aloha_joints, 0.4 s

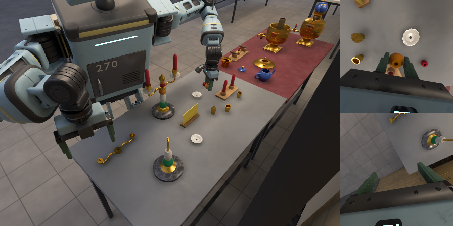R joints 106 40 -68 97 -90 110 -124, 499 -224 1098, -1 -1 -100, 0 100 -1, 110. L joints 89 112 -110 136 66 -59 103, 180 472 852, 0 0 -100, -96 28 0, 39. Torso joints 467. Base. Camera 932 -219 1565, -64 37 -68, 50 87 0
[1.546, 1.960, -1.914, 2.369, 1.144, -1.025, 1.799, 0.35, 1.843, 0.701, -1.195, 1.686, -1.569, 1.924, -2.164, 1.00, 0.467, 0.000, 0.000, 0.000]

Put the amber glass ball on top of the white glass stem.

[1.651, 1.679, -1.794, 2.292, 1.265, -1.210, 1.959, 0.26, 1.841, 0.701, -1.195, 1.685, -1.570, 1.923, -2.165, 1.00, 0.467, 0.000, 0.000, 0.000]
